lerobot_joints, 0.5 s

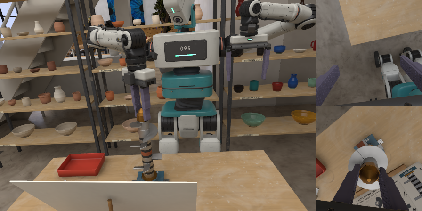R joints 112 26 -107 77 111 -88 88, 533 -150 296, 0 0 -100, 65 76 0, 39. L joints 138 64 -108 130 -58 97 -115, 299 250 358, 0 0 -100, 0 -100 0, 128. Torso joints 394. Base. Camera 1204 22 587, -92 -16 -35, -14 99 -8
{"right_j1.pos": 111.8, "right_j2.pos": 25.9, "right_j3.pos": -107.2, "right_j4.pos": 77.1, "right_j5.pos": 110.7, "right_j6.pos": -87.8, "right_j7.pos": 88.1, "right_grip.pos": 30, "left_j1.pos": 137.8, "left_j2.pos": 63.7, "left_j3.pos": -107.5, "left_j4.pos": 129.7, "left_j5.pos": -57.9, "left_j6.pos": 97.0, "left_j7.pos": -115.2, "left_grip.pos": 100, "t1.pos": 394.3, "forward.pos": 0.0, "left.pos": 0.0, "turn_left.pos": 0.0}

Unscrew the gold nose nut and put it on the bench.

{"right_j1.pos": 108.4, "right_j2.pos": 26.3, "right_j3.pos": -101.5, "right_j4.pos": 76.3, "right_j5.pos": 106.7, "right_j6.pos": -91.0, "right_j7.pos": 21.6, "right_grip.pos": 23, "left_j1.pos": 137.8, "left_j2.pos": 63.7, "left_j3.pos": -107.5, "left_j4.pos": 129.6, "left_j5.pos": -57.9, "left_j6.pos": 97.0, "left_j7.pos": -115.3, "left_grip.pos": 100, "t1.pos": 394.1, "forward.pos": -0.1, "left.pos": 0.0, "turn_left.pos": 0.0}
